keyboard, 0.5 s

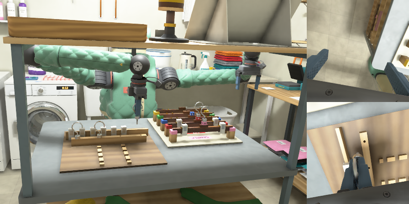R -51 360 1149, -1 100 0, 29 0 -96, 4. L 542 293 1504, 0 100 0, -97 0 -26, 110. Base. Camera 500, 1 26 97, 100 -5 0

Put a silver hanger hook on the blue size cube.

R> d97 r18 w61 q3 x4
